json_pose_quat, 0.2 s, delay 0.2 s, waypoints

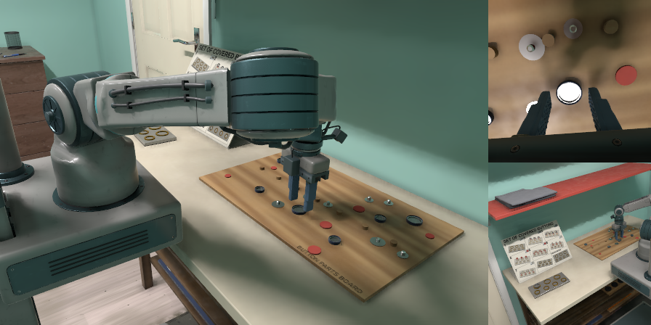R 455 -139 38, 0 0 -100, -7 -100 0, 44. Base. Camera -82 -683 484, 52 74 -43, 83 -56 2
{"arm": {"position": [0.455, -0.139, 0.038], "rotation": [0.000, 0.999, -0.037, 0.001], "gripper": 0.044}, "base": [0.000, 0.000, 0.000]}

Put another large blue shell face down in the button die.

{"arm": {"position": [0.453, -0.138, 0.029], "rotation": [0.001, 0.999, -0.037, 0.001]}}
